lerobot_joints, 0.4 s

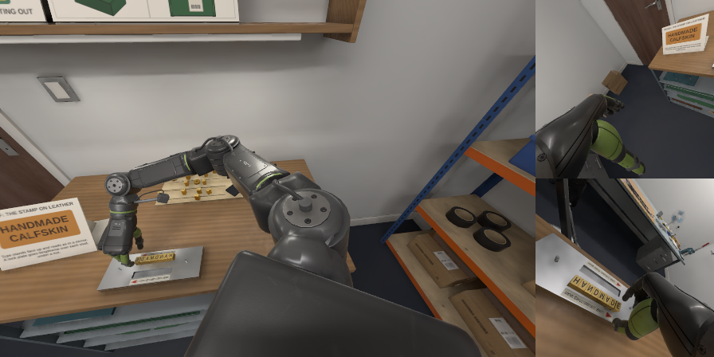R joints 77 41 -91 73 122 -67 -95, 511 -171 60, 13 6 -99, -38 93 1, 22, tips 16 21 125, 15 71 126, 7 43 66, -10 40 60, -21 39 54. L joints 98 84 -51 124 93 -100 39, 351 353 384, 0 0 -100, -100 0 0, 96, tips 15 12 123, 21 -106 124, 4 -106 125, -13 -107 122, -28 -104 102. Torso joints 420. Base. Head -70 42. Camera 51 -77 596, 25 -70 -67, -94 -34 0
{"right_j1.pos": 76.9, "right_j2.pos": 41.0, "right_j3.pos": -91.4, "right_j4.pos": 72.6, "right_j5.pos": 122.4, "right_j6.pos": -67.3, "right_j7.pos": -94.8, "right_grip.pos": 23, "right_thumb_x.pos": 15.7, "right_thumb_y.pos": 20.7, "right_thumb_z.pos": 124.6, "right_index_x.pos": 14.8, "right_index_y.pos": 71.5, "right_index_z.pos": 125.8, "right_middle_x.pos": 6.6, "right_middle_y.pos": 43.2, "right_middle_z.pos": 66.4, "right_ring_x.pos": -9.9, "right_ring_y.pos": 39.9, "right_ring_z.pos": 59.5, "right_little_x.pos": -21.4, "right_little_y.pos": 39.0, "right_little_z.pos": 53.8, "left_j1.pos": 97.7, "left_j2.pos": 84.1, "left_j3.pos": -51.0, "left_j4.pos": 123.9, "left_j5.pos": 93.2, "left_j6.pos": -99.8, "left_j7.pos": 39.1, "left_grip.pos": 100, "left_thumb_x.pos": 15.1, "left_thumb_y.pos": 12.0, "left_thumb_z.pos": 123.1, "left_index_x.pos": 21.1, "left_index_y.pos": -105.7, "left_index_z.pos": 124.2, "left_middle_x.pos": 4.0, "left_middle_y.pos": -106.2, "left_middle_z.pos": 125.3, "left_ring_x.pos": -12.5, "left_ring_y.pos": -106.9, "left_ring_z.pos": 121.5, "left_little_x.pos": -28.1, "left_little_y.pos": -104.4, "left_little_z.pos": 102.2, "t1.pos": 420.0, "forward.pos": 0.0, "left.pos": 0.0, "turn_left.pos": 0.0, "pan.pos": -70.0, "tilt.pos": 42.3}

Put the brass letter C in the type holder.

{"right_j1.pos": 79.9, "right_j2.pos": 48.8, "right_j3.pos": -94.8, "right_j4.pos": 76.4, "right_j5.pos": 119.8, "right_j6.pos": -52.5, "right_j7.pos": -71.0, "right_grip.pos": 21, "right_thumb_x.pos": 15.6, "right_thumb_y.pos": 21.6, "right_thumb_z.pos": 124.5, "right_index_x.pos": 14.5, "right_index_y.pos": 72.1, "right_index_z.pos": 125.8, "right_middle_x.pos": 6.6, "right_middle_y.pos": 43.5, "right_middle_z.pos": 73.4, "right_ring_x.pos": -9.9, "right_ring_y.pos": 40.3, "right_ring_z.pos": 63.3, "right_little_x.pos": -21.3, "right_little_y.pos": 39.1, "right_little_z.pos": 57.4, "left_j1.pos": 97.6, "left_j2.pos": 84.2, "left_j3.pos": -51.1, "left_j4.pos": 124.0, "left_j5.pos": 93.1, "left_j6.pos": -99.7, "left_j7.pos": 39.1, "left_grip.pos": 100, "left_thumb_x.pos": 15.1, "left_thumb_y.pos": 12.0, "left_thumb_z.pos": 123.1, "left_index_x.pos": 21.1, "left_index_y.pos": -105.6, "left_index_z.pos": 124.2, "left_middle_x.pos": 4.0, "left_middle_y.pos": -106.2, "left_middle_z.pos": 125.3, "left_ring_x.pos": -12.5, "left_ring_y.pos": -106.9, "left_ring_z.pos": 121.5, "left_little_x.pos": -28.1, "left_little_y.pos": -104.4, "left_little_z.pos": 102.2, "t1.pos": 420.6, "forward.pos": -0.2, "left.pos": 0.0, "turn_left.pos": 0.0, "pan.pos": -70.0, "tilt.pos": 42.3}
